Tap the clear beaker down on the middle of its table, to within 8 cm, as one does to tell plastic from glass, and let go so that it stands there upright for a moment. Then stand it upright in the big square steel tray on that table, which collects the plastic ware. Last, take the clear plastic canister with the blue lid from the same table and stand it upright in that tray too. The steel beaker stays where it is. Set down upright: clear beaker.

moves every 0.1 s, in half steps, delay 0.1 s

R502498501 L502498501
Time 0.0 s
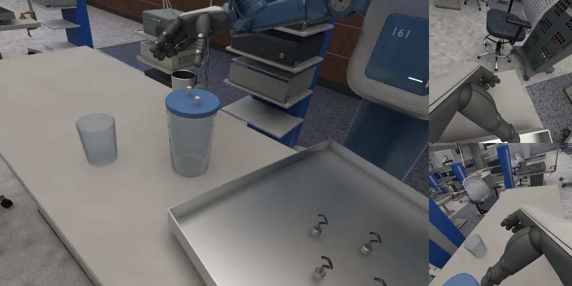C536 R480567450460566437417504556136t521485675i530648677m506649678r482650673l460647646e542564577 L614612231427565479442457569136t521515675i530352677m506351678r482350673l460353646e736593316

R491502499t500503501i500497501m500496500r500496500l500497501
R472508495t500507501i500493501m500493500r500493500l500495503
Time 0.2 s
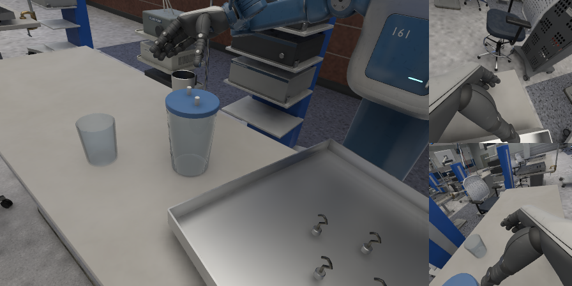C536 R480567450460566437417504556136t521485675i530648677m506649678r482650673l460647646e542564577 L614612231427565479442457569136t521515675i530352677m506351678r482350673l460353646e736593316

R446518489502496501500t500505501i500495501m500495500r500495500l500494503e489494495
R422526482503490502500t500504500i500496500m500495500r500495500e487494491
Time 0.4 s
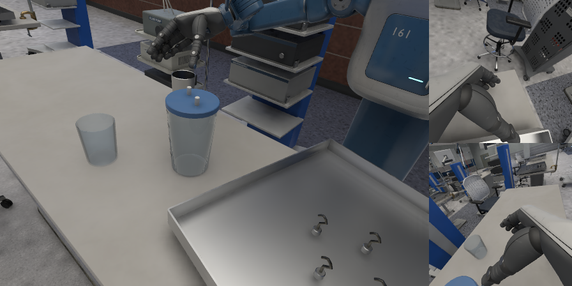C536 R476568449460566437417504556132t521490677i530643678m506644678r482644673l460644648e541564576 L614612231427565479442457569136t521515675i530352677m506351678r482350673l460353646e736593316

R406532477503486502500t500501500i500501500m500499500r500496500l500499500e485494490
R400538475505482503500t500512502i500495501m500497500l500502499e483498486
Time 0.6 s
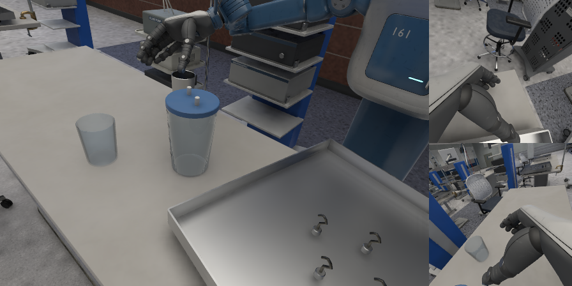C536 R465573446464567436414502551129t521491676i530642678m506642678r482641673l461637651e539563574 L614612231427565479442457569136t521515675i530352677m506351678r482350673l460353646e736593316

R399542473507480505500t500502500i500499500r500499500e481504479
R402546469507480505500t500506501i500498500r500499500e477516467
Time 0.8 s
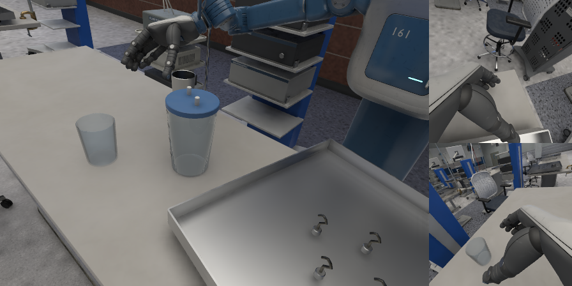C536 R457576443467569435411501546122t521497677i530640679m506641678r482640673l461637651e538562574 L613612231427565479442457569136t521515675i530352677m506351678r482350673l460353646e736593316

R409548465507484505500t500518501i500492501m500494500e475532453
R423552460507488505500t500498499i500499499m500499500e476546441
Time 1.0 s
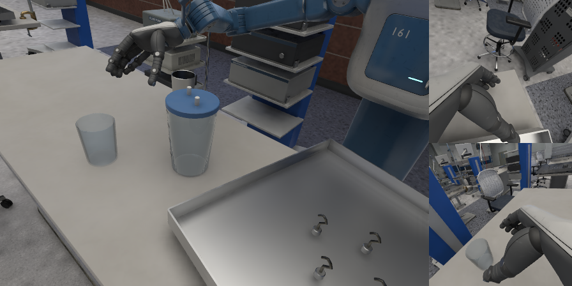C536 R447581440471570435408499539120t521498677i530639679m506640678r482640673l461638651e536563571 L613612231427565479442457569136t521515675i530352677m506351678r482350673l460353646e736593316

R446546459505492503500i500501499l499502499
R468536465
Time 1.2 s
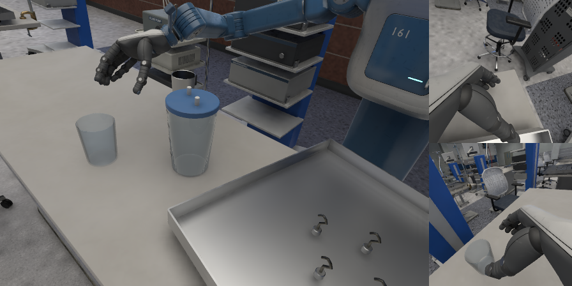C536 R439587436474571435406497535112t521503678i530636679m506637678r482639673l461638651e533566566 L613612231427565479442457569136t521515675i530352677m506351678r482350673l460353646e736593316

R488522479
R499508492t500498500
